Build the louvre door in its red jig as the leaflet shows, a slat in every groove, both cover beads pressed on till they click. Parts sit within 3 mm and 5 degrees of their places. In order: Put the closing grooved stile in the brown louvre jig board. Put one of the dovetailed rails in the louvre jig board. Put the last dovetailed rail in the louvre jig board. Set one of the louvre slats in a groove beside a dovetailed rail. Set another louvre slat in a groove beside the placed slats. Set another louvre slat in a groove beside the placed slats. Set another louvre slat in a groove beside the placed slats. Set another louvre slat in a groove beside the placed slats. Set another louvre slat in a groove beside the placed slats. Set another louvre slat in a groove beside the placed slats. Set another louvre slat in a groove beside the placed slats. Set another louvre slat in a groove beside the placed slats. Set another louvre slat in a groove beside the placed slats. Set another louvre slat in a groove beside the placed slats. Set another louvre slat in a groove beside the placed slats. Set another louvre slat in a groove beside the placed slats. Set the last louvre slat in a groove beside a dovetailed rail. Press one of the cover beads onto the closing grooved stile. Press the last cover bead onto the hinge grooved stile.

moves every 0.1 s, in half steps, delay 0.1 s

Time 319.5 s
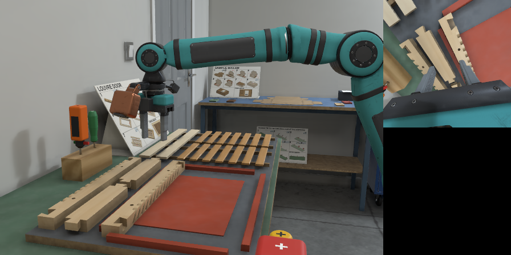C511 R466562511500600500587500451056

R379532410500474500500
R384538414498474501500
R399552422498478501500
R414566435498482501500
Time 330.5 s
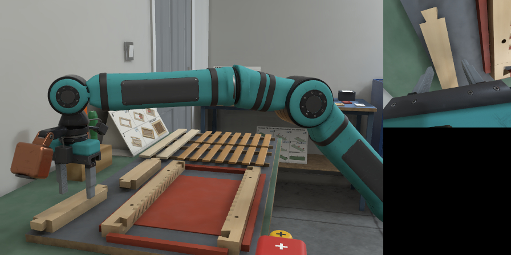C511 R427580453500600500593500462066

hold
hold
hold
R499510503
R499524503498500501500
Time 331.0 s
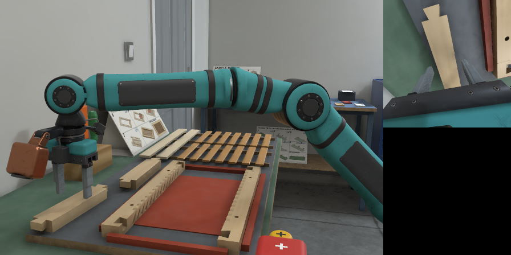C511 R426580453500600500592500462066

R497534503
R499536503
R501524502
R503514501
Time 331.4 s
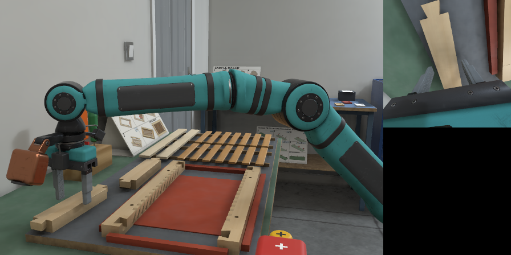C511 R426585453500600500592500462066

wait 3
R503496501500500500460
R503496501500500500460
R501496502500500500460
hold
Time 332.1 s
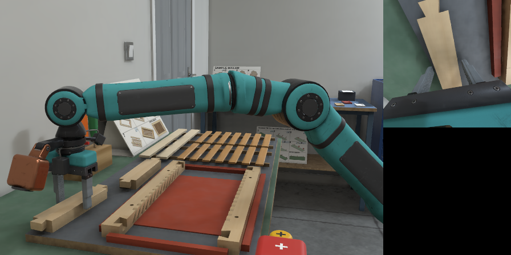C511 R426587453500600500592500462066

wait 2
R503498501500500500460
R503498501500500500490
R503494501500500500490
R503474501500500500490
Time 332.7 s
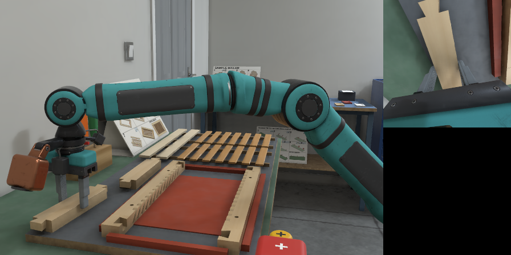C511 R426587453500600500592500462049

R504448500500502500500
R513424495500508500500
R525414487501518502500
R543432478499530503500
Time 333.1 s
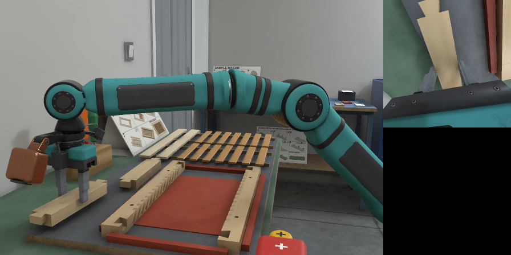C511 R426582453500600500592500461049

R559456469499540503500
R567478464498546501500
R572490461498548501500
R572494460500550500500
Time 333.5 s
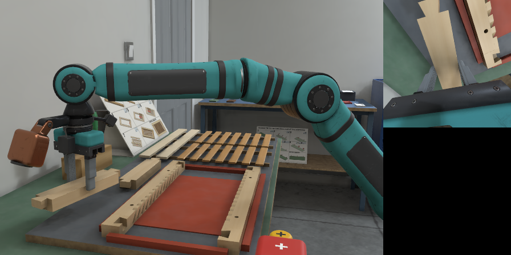C511 R433574449499600500584501445049

R573494460500550500500
R572494461498550501500
R574494461499550501500
R573494460499550501500
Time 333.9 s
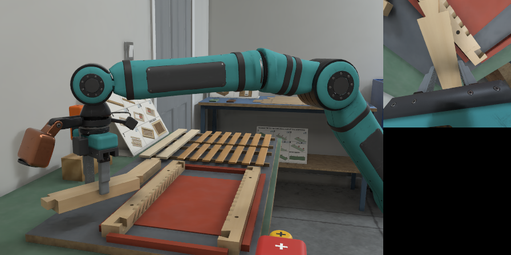C511 R443574442499600500566501425049

R573494461499552502500
R573496460499552502500
R574496460500552500500
R573494460500550500500
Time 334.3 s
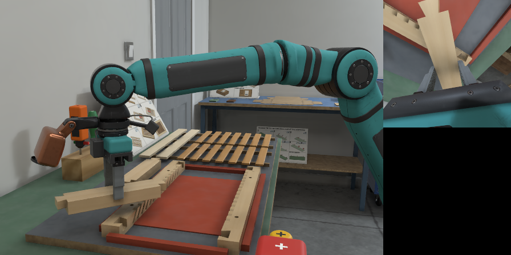C511 R454574436498600500544501410049

R572494460500550500500
R572494460499550502500
R574494461500552502500
R574494461500552502500
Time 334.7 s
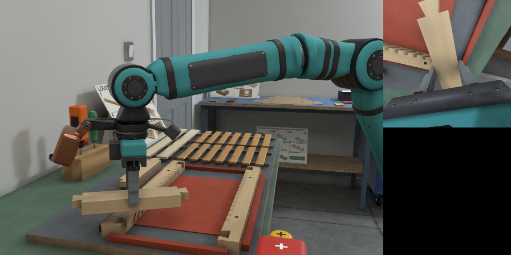C511 R465574430498600500518501402049

R573496460500550500500
R570500463500548500500
R567506464500546500500
R556518471498538500500
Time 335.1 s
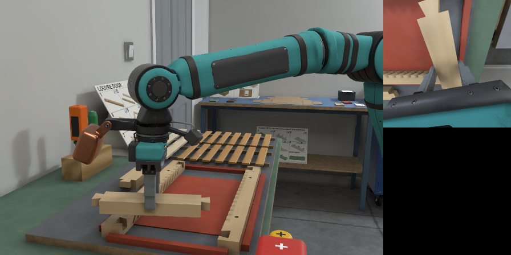C511 R475574424497600501491501400049

R543526477498530500500
R528524486
hold
hold
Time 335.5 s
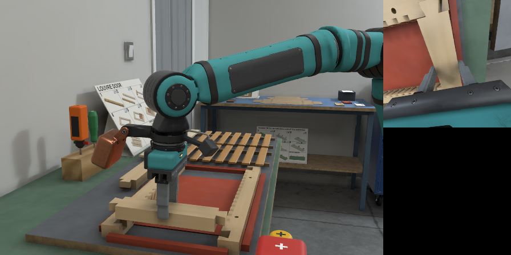C511 R483578419497600501473500404049

hold
hold
R503500503502500499500
R505502503
R505506503
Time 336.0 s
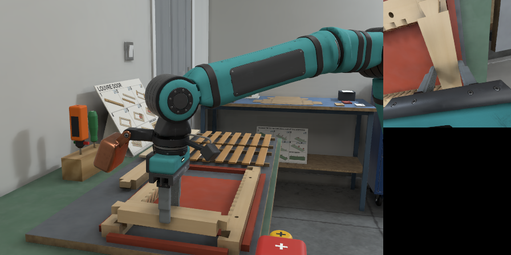C511 R483578419497600501472500404049

R504506501
R504504501
R506500500
R504500501499500498500
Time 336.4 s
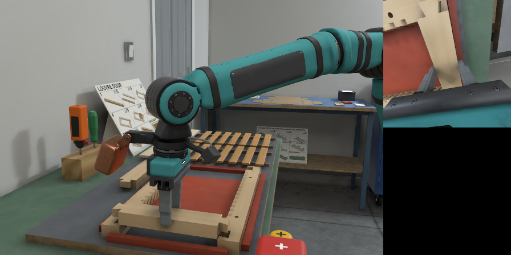C511 R484580419498600502472501404049

R504500501499500496500
R502502501
R501504502
hold
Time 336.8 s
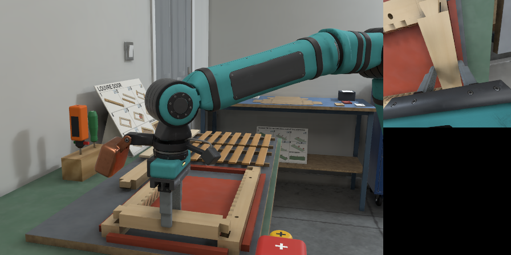C511 R484580419499600501472501404049

hold
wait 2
R501498502
R501502502499500498500
R501504502
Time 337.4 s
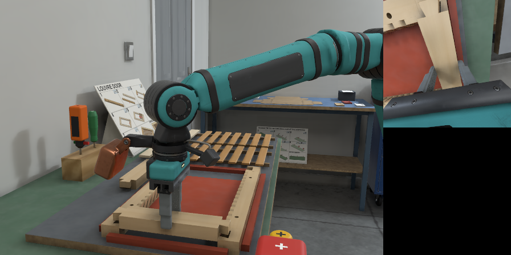C511 R484581419499600501472501404049

R501506502
R502506501
R502506501
hold
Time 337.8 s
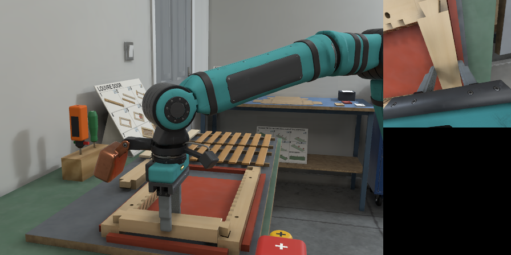C511 R484583419500600501472501404049

hold
hold
hold
R501490504501500504500
R501482504502500506500
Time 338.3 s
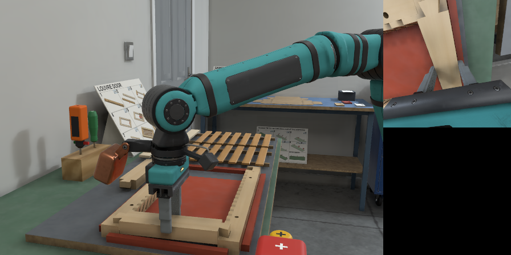C511 R484583419501600501472501404049

hold
R502484501
hold
hold
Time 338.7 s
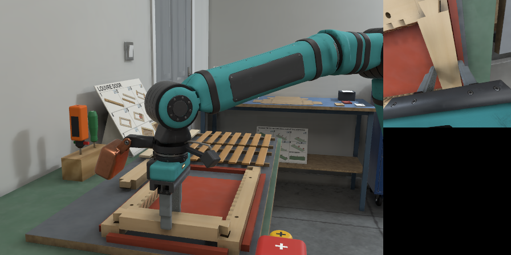C511 R484582419499600502472501404049

R502496501
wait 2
R502496501498500501500
R502498501
R502500501
R501504502
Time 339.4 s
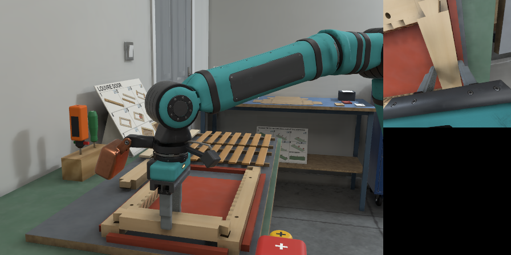C511 R484582419499600501472501404049

R501506502
R501506502
R502504501
hold
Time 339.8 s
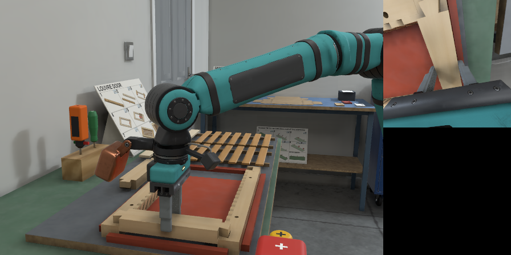C511 R484583419499600501472500404049

hold
hold
hold
R501502502
R501510502
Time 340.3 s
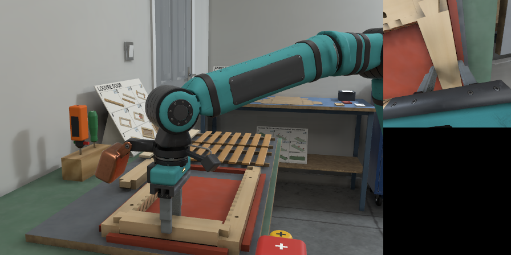C511 R484584419498600501472500404049

R501518502
R502520501
hold
R503506503500498500500
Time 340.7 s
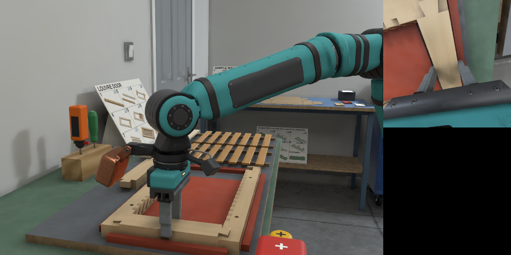C511 R484586419498600501472500404049

hold
hold
hold
R501500502502498499517
hold
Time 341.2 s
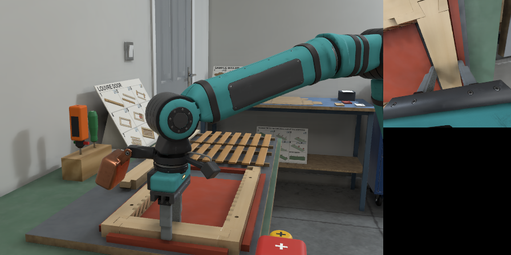C511 R484587419498600501472500404049

hold
R502496501501500502500
R502492501
R503470503
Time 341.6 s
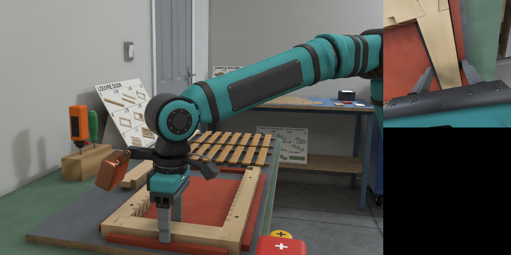C511 R484587419499600501473501404066

R500448508500498500500
R494434531500486500500
R487438558500472500500
R479454584500460500500
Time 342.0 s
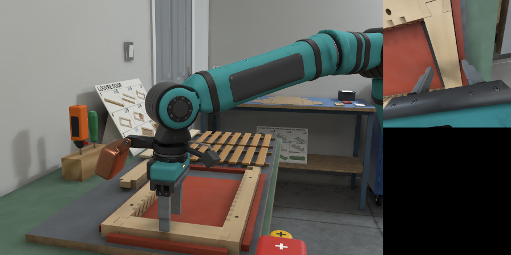C511 R483581421498600501476501403066

R476474602500452498500
R472486610500450498500
R472494614500448500500
R473496615500448500500
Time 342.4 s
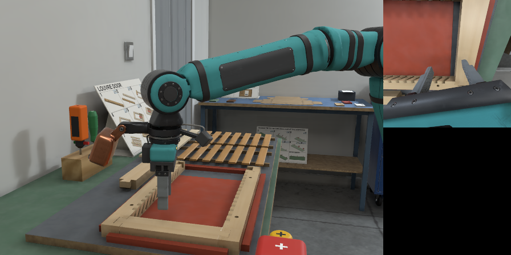C511 R479577438499600501503501400066

R473496615500446500500
R473496614500446500500
R473496613500446500500
R472496615500448500500
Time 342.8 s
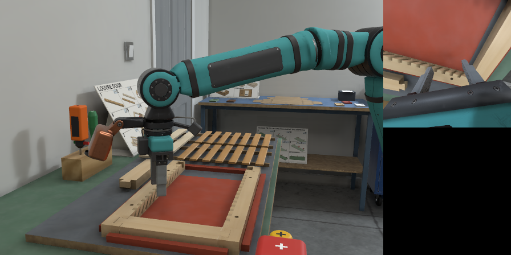C511 R475577453499600500528501404066

R473496615500448500500
R473496614500448500500
R474498614502448501500
R474498614502448501500
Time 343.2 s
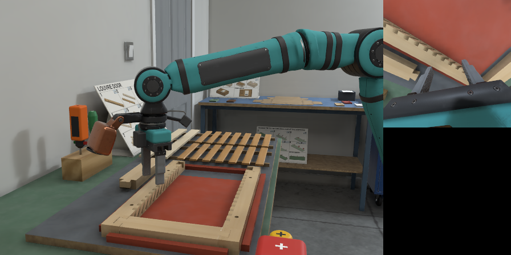C511 R470576470499600500553500415066

R472498614502446501500
R472498615500446500500
R472496615500446500500
R472496615500448500500
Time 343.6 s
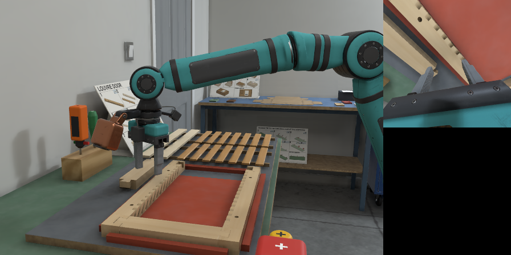C511 R466577487499600499575501433066

R473498614502448499500
R472502611502448499500
R474508606502450499500
R479518588500458500500
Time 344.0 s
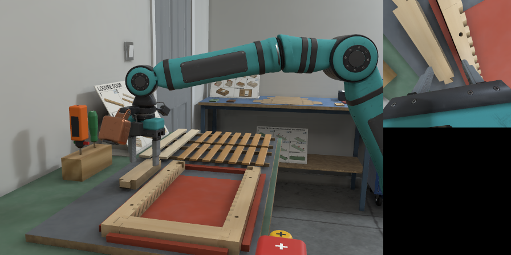C511 R461577506499600499591500459066

R486526567500470500500
R492524541500482500500
hold
hold
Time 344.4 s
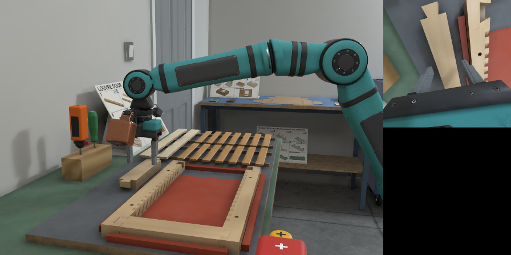C511 R459580514500600499596500472066

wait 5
R501498498
hold
hold
R499510498502500499500
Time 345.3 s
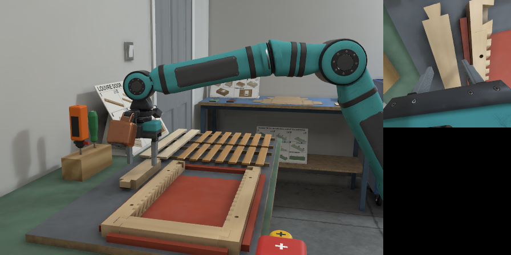C511 R459581514499600499596500472066

R499522498
R499532498
R501534498
R502524499
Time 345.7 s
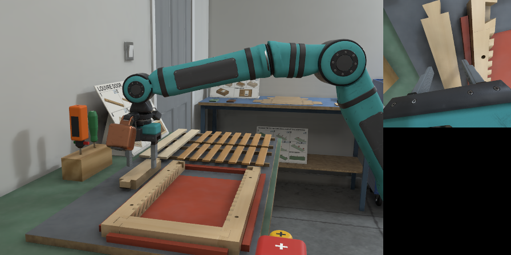C511 R458584514500600500596500472066

hold
R502504499
hold
hold
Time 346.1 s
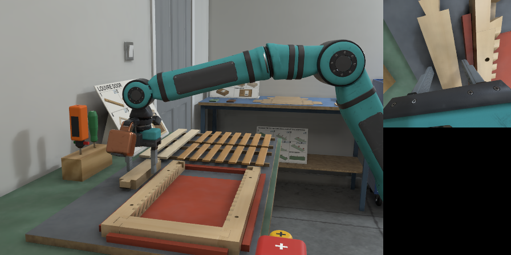C511 R458587514500600500596500472066

hold
R502498499500500500460
R502498499500500500460
R502498499500500500460
R502498499500500500490
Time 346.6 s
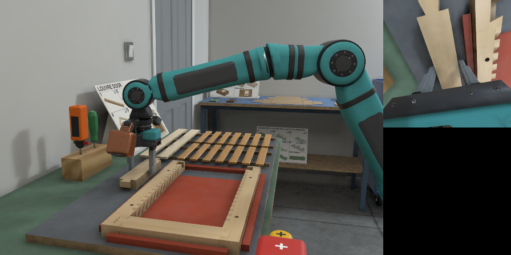C511 R458587514500600500596500472050

R502484499500500500490
R502458499500500500490
R508432500500506500500
R520416503500514500500
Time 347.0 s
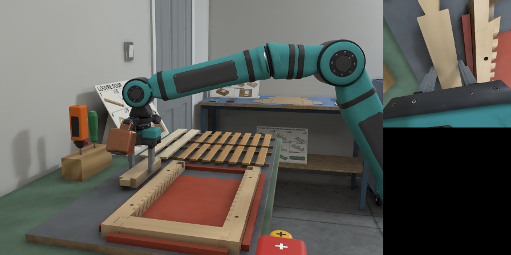C511 R458585514500600500596500472049

R535424504500528500500
R550448505500538500500
R560470507500548500500
R564488508501552502500
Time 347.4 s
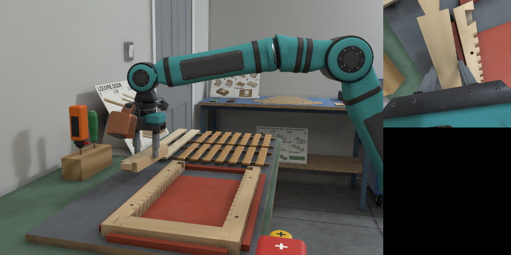C511 R464574514500600500590500456049

R566492508501554502500
R567496507501554502500
R568494507498554501500
R567496508498554501500
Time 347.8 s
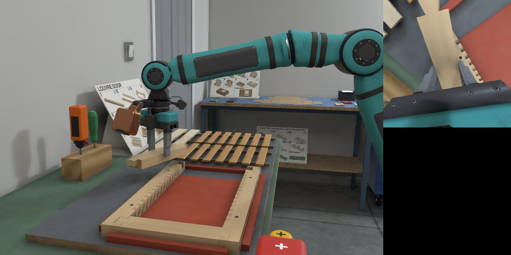C511 R473574515499600500576501435049

R569494507499554501500
R568496507500554500500
R567494506500554500500
R567496505500554500500
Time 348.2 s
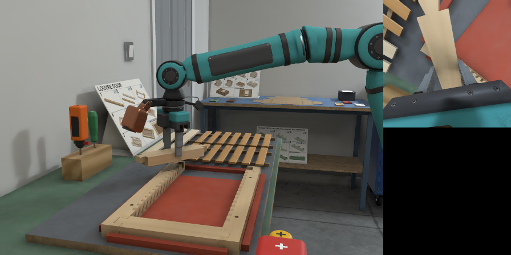C511 R483574517499600500555500416049

R568496508500554500500
R568496507500554500500
R568496509499554502500
R567494508499554502500
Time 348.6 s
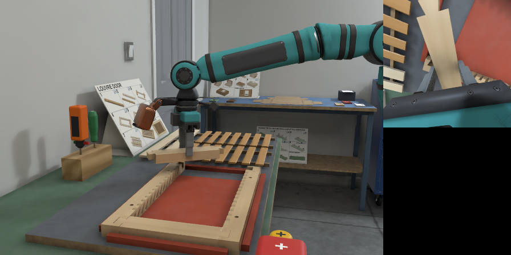C511 R493574518499600500528500404049

R568496507500554502500
R568494506500554500500
R568498507500552500500
R566502506500552500500
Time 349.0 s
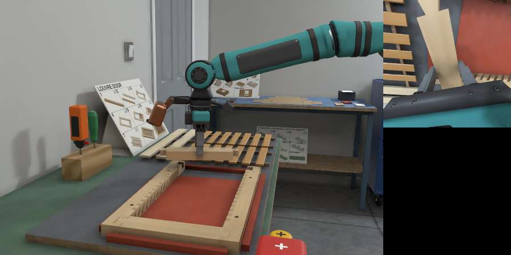C511 R503574519498600500500500400049

R558512506500546500500
R547524505502538500500
R533530503502526500500
hold
